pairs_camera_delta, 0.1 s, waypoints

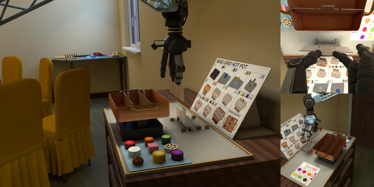R 148 -66 1151, 5 96 26, -18 -25 95, 34, tips 0 -30 175, 30 98 175, 0 27 177, -30 99 174. Camera 424, -4 -97 -23

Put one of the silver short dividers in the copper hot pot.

position x=-27 y=-28 z=-19 rotation rx=+0.2 ry=+13.8 rz=+3.7 grip=-14 thumb thumb_x=+0 thumb_y=+13 thumb_z=-4 index index_x=+0 index_y=-4 index_z=+1 middle middle_x=+0 middle_y=-21 middle_z=-7 ring ring_x=+0 ring_y=-5 ring_z=+2
